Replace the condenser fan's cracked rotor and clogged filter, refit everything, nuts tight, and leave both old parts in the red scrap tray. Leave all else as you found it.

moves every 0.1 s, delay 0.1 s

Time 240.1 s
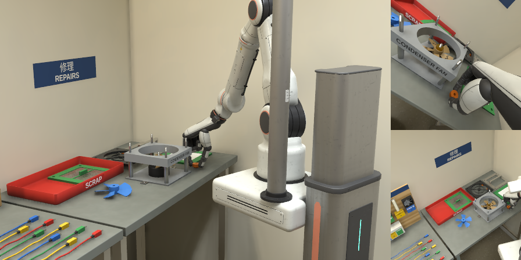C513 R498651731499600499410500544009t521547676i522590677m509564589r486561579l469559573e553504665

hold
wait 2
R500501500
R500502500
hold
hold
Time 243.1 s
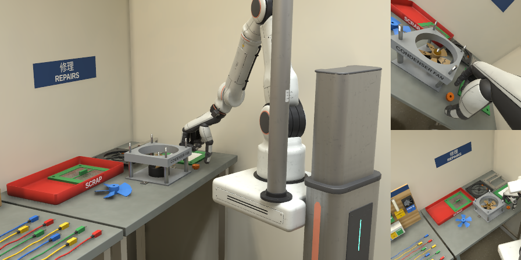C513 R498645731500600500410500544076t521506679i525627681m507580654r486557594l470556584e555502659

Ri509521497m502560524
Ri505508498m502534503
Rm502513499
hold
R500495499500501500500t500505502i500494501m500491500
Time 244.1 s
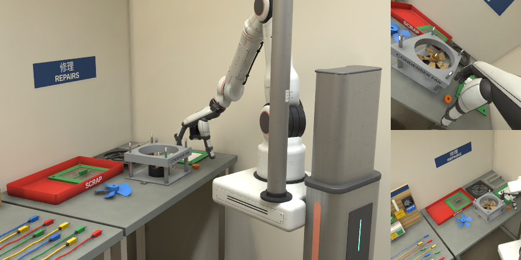C513 R497638731500600500411500545110t521500679i533633678m509630678r486557594l470556585e558500653

R498484499t500503498i500487500m500488500
R498484498500501500500t500508499i500488500m500488500
R498484498t500511500i500488500m500488500
R497484498t500511500i500488500m500488500
R496485498t500512500i500488500m500488500
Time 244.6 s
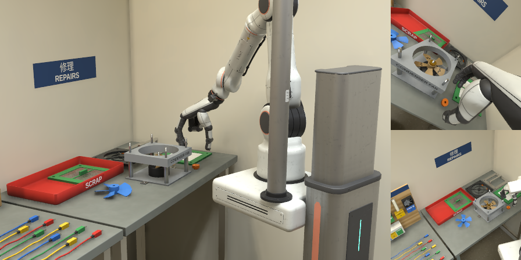C513 R495630730500600500411500546084t522509677i533615678m509612678r486557594l470556585e560499647

R495485497499501500500t500511500i500488500m500489500
R494486496t500511500i500495500m500494500
R493487495t500511500i500495500m500497500
R492488494t500511500i500496500
R491489494500501500500t500501500i500498500m500498500
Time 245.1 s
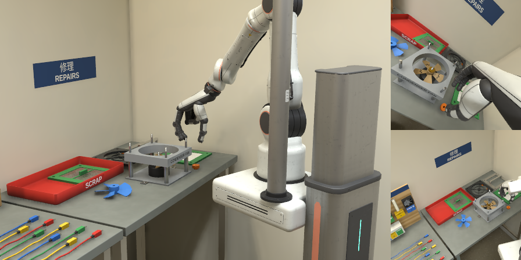C513 R491622728500600500412500547051t522528677i533601678m509600678r486557594l470556585e562499641

R489491493t500508498i500494499m500495498r500500497l501500498
R488493493t500504500i500499500m500500499r499500500l501500500
R487494492t500507499i500497499m500498499r500500499l500500499
R487496492500501500500t501513498i499494499m500495499r500501497l500500497
R487498492t500501500i500501500m500501501r500500501l500500501
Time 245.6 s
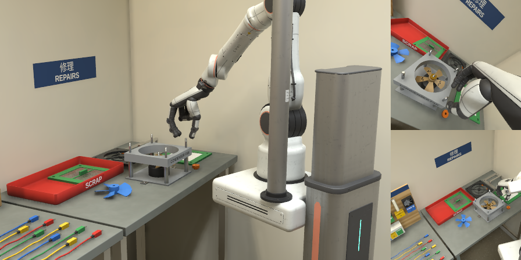C513 R485619724500600500412500548041t522535676i533597677m509597677r486557593l470556584e563499639

R487500492t499496501i501504501m500504501
R487501492
R487503492500501501500t500494501
R487503492
R487503492t500499500
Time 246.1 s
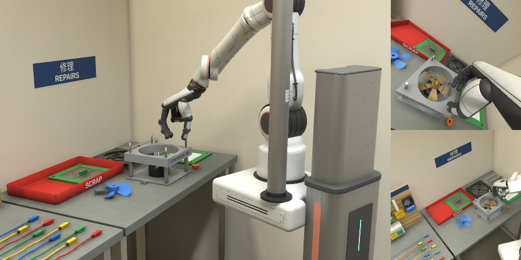C513 R478620720500600500413500550046t521532677i534600678m509600678r486557594l470556585e563499639

R487503492500501500500t500501500
R487503492
R487503492
R487503492500501501500
R488503492
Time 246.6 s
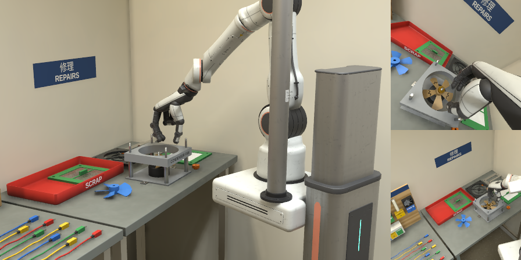C513 R471622716501600500414501551046t521533677i534600678m509600678r486557594l470556585e561499641

R488503492
R487503492
R487504492
R490508494500501500500
R496515497
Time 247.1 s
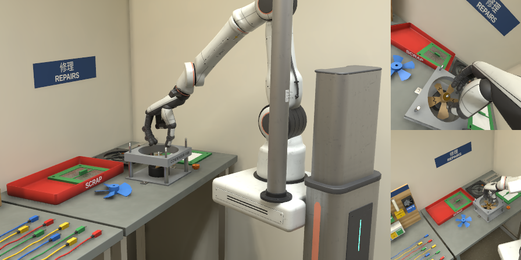C513 R463625711501600500414501552046t521533677i534600678m509600678r486557594l470556585e557499643

R499521499500500501500
R501523499
R501518500
R501512500
R501508500
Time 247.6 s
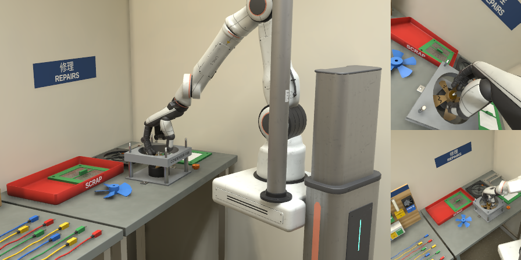C513 R463636711500600500414500552046t521533677i534600678m509600678r486557594l470556585e551500648

R501506500
R501505500
hold
hold
hold
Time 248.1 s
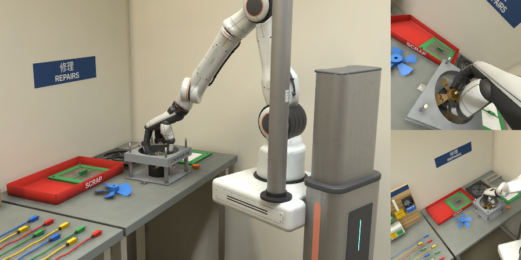C513 R463638711500600500415500552046t521533677i534600678m509600678r486557594l470556585e550501650

hold
Rt500503500i500497500m500498500
Rt500505500i500495500m500495500
Rt500505500
Rt500504500i500495500m500495500
Rt500504500i500495500m500495500
Rt500504500i500495500m500495500
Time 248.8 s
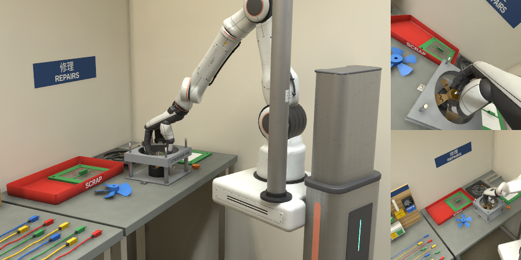C513 R463638711500600500415500552035t522538677i534595678m509595678r486557594l470556585e550501650

Rt500504500i500495500m500495500
Rt500501500i499499500m500499500
Rt500507498i499496499m500498499r500500498l501500498
Rt501514496i498493498m500495497r500500496l501500496
R501498500t501519495i499491497m500492497r500500496
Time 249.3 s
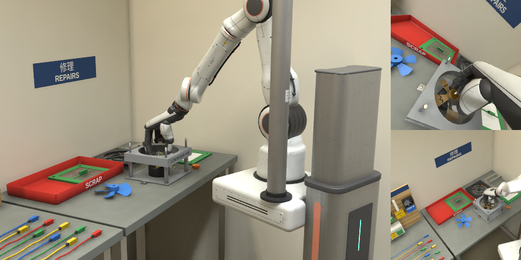C513 R463638711500600500415500552029t522540677i534591678m509591678r486557594l470556584e550501650

R501493500r500500496l501501496
R501488500t502518495i499490497m499491497r500500496l501501496
R501485499r500501496
R501482499r500501496l500501497
R501474500r500501496l500501497
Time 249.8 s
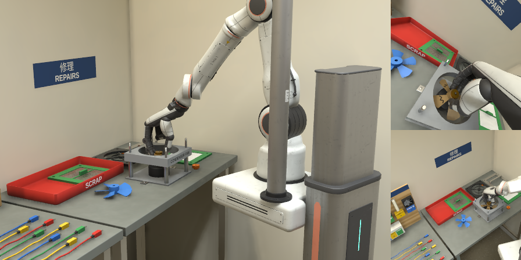C513 R463633711500600500415500552026t521543676i534590678m508590677r486557586l470557578e554500646

R500466500
R499458499i498490497r500501496l500501497
R497458497
R488467494
R478481489t503517495r499502498l500501499
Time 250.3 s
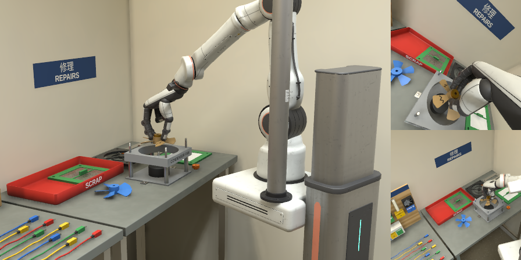C513 R462615711499600500415499552026t521543676i534590678m508590677r486558581l469558574e561499639

R466492484
R457496479
R453498476r500502499
R451499475
R451501475
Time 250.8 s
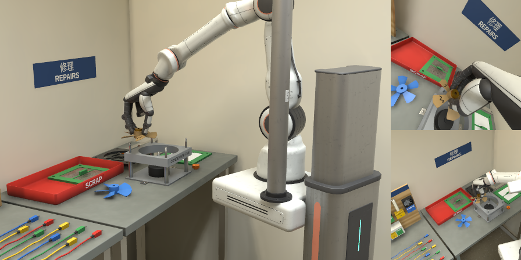C513 R440610700501600500415501552026t521543676i534590678m508590677r486560579l469560573e551500643

R452504476
R453508477
R454511477
R455515477
R456518478
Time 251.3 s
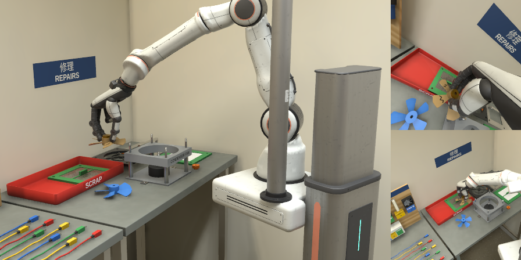C513 R414615687501600500415501552026t521543676i534590678m508590677r486561579l469560573e532506646

R457521478
R457522479
R457522479
R457522479
R459522479
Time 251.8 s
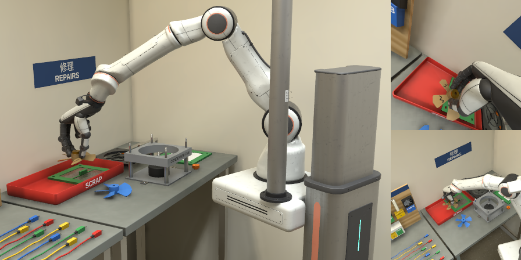C513 R389627674501600500414501552026t521543676i534590678m508590677r486561579l469560573e510518645

R461521481
R468517484
R477511489
R489505495
hold
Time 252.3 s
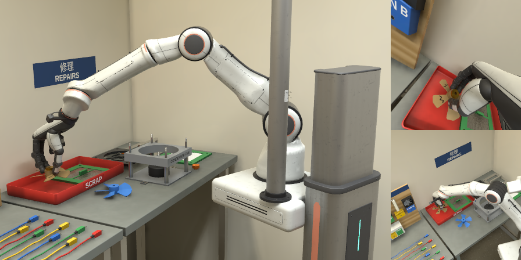C513 R372637665501600500414501552026t521543676i534590678m508590677r486561579l469560573e497530643

hold
hold
hold
R501498500
R501503500
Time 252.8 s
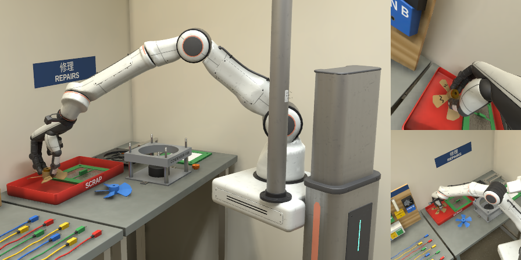C513 R372637665500600500414500552026t521543676i534590678m508590677r486561579l469560573e497530643

R501513500
R502520500
R502519500
R501513500
R501508500
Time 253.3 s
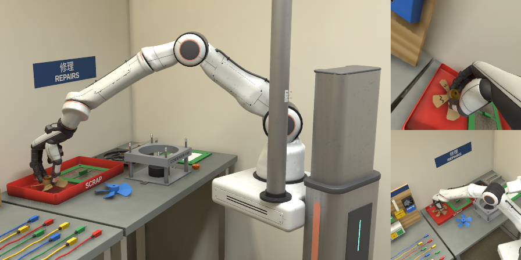C513 R372646665500600500414500552026t521543676i534590678m508590677r486561579l469560573e495533643

R501505500
R501504500
R501502500
hold
hold
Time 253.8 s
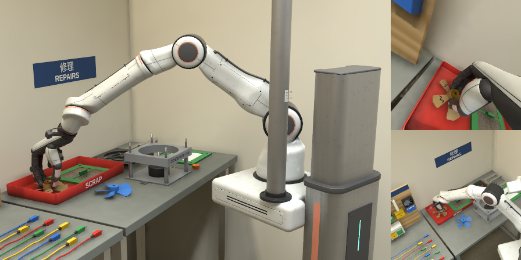C513 R372648665500600500414500552026t521543676i534590678m508590677r486561579l469560573e494534643

hold
R502499500
hold
R501500500
hold
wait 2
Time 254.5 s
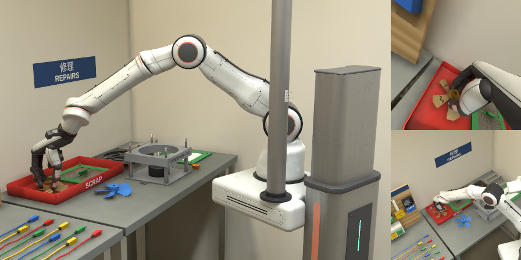C513 R372649665500600500414500552026t521543676i534590678m508590677r486561579l469560573e494534643

hold
Rt503517496i498489497m501492497
hold
R502498500
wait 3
R501499499
R502500499
hold
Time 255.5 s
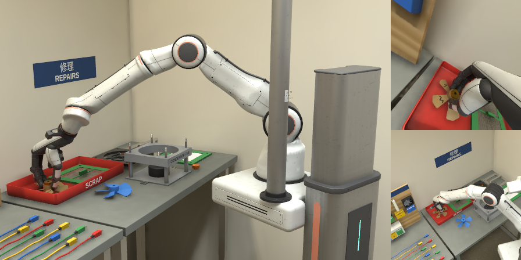C513 R372649665500600500414500552026t522542676i534590678m509590677r486561579l469560573e494534643

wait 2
R501499500t501509498i499495499m500496499
Rt500499500i500499500m500499500
Ri500501500m500501500
Rt500499500i500502500m500502500
R501498500t500499500i500503500m500503500
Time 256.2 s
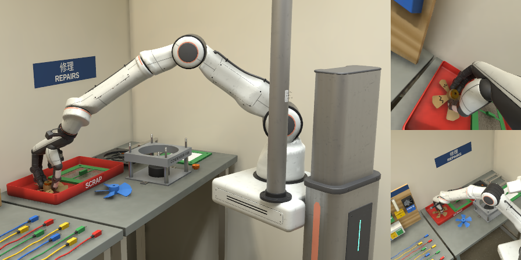C513 R372649665500600500414500552030t521540677i534592678m509591678r486561579l469560573e494534643

Rt500498500i500503500m500503500
R501497500t500491500i500508500m500508500r500498505l501498503
R502495500t500487500i499513500m500513500l500498504
R502485500r500497510l501497508
R503475500500501500500t500495500l500499504
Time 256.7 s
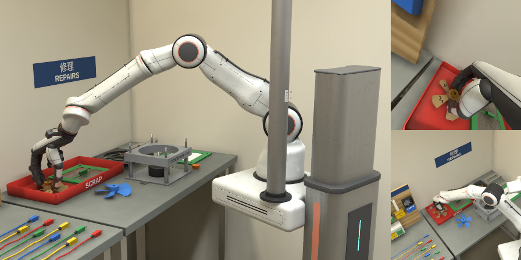C513 R372646665500600500414500552055t521528677i534605678m509604678r486559585l469557577e495533643

R511472499500502500500r500500505
R522477498500504500500r500500503l500500502
R536485498500505500500r500500503
R547492498500506500500
R553499497500507499500r500499502l501500502
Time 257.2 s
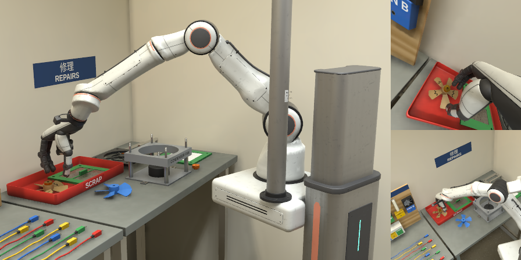C513 R383636665499600500418499557058t521527677i534606678m509606678r486558592l469556581e503524642

R555502497500507499500l501500502
R555505497500507499500
R556507497499507498500l500499502
R553509497499507498500
R551512498500506498500
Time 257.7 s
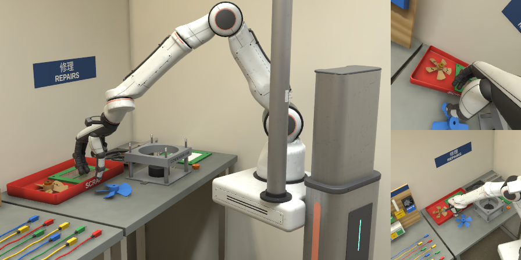C513 R412638664499600500426499568058t521527677i533606678m509606678r486557594l470556584e521510640

R541512498500505499500
R529511499500504499500
R515507499l501500500
R506502500
hold
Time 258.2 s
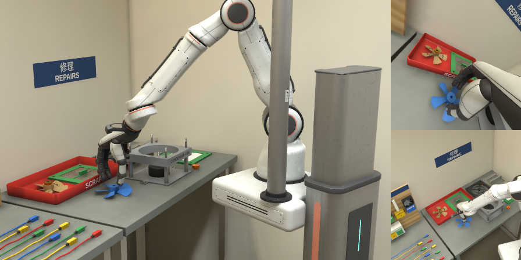C513 R427643663499600500431499573058t521527677i533606678m509606678r486557594l470555585e529506638

hold
hold
hold
R501500500
hold
R500500500
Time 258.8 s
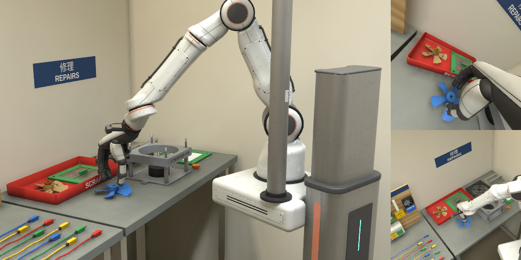C513 R428643663500600500431500572058t521527677i533606678m509606678r486557594l470555585e529506638

hold
R501499500
hold
R502502500t500505500i500494500m500495500
R502508501
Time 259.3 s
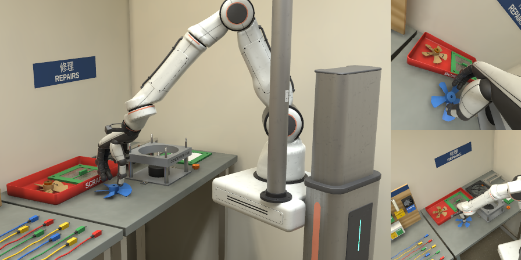C513 R428644663500600500431500572056t521528677i533605678m509605678r486557594l470555585e528506638

R502512501t500505500i500494500m500495500
R501512501t500505500i500494500m500495500
R501509501t500504500i500494500m500495500
R501505500500500500500t500504500i500494500m500495500
Rt500505500i500494500m500495500
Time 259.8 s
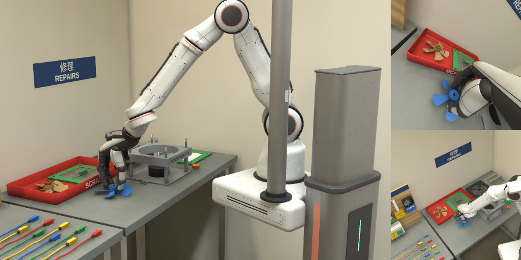C513 R428649663500600500431500572039t521535677i533595678m509596678r486557594l470555585e525508639

R501500500t500505500i500494500m500495500
Rt500505500i500494500m500495500
Rt500505500i500494500m500495500
Rt500500499i500499500m500495500
Rt500506498i500497498m500499499
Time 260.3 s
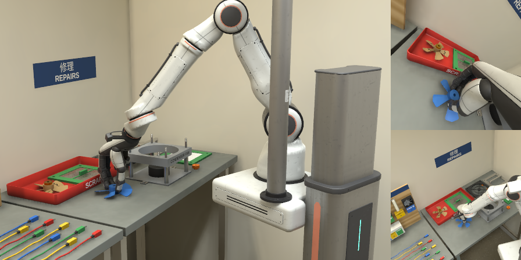C513 R428649663500600500431500572029t521539677i534588679m509590678r486557594l470555585e524508639

Rt501513497i499494498m499497498r500501497l500501497
Rt501519495i499492497m499495497r500500496l501500496
Rt501517496m499493497r500500496l501501496
Rt501516496i498491497m500492497r500500496l501501496
R501496500t501516496r500500496l501501496
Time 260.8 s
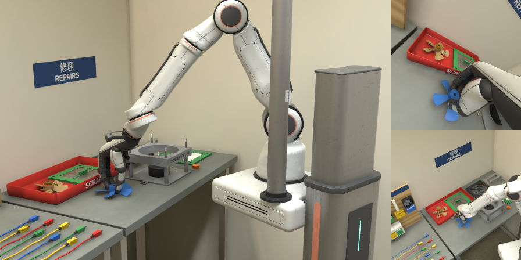C513 R428650663500600500431500572026t521541676i534588678m508590677r486557589l470556580e524508639

R501491500t501517496r500500496
R502483501r499501496l500501497
R503474502500499500500r499501496l500500497
R507465507500497500500t501518495i499490497m500492497r499501496l500501497
R511458513500496500500r500501497l500501497
